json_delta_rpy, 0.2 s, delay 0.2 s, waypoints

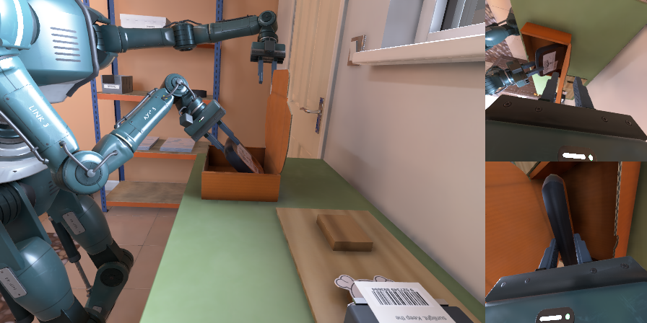R 491 26 104, 73 -2 -68, -68 1 -73, 30. L 605 224 280, -1 -49 -87, 100 0 0, 30. Base. Camera 464 -734 299, 8 95 -30, 100 -6 7

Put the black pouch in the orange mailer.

{"right": {"position": {"x": 7.1, "y": 0.0, "z": 2.1}, "rotation": {"roll": 0.3, "pitch": 5.1, "yaw": 0.0}, "grip": 0.80}, "left": {"position": {"x": 0.1, "y": 0.1, "z": -0.1}}, "base": {"forward": -0.2, "left": -0.3, "turn_left": 0.0}}
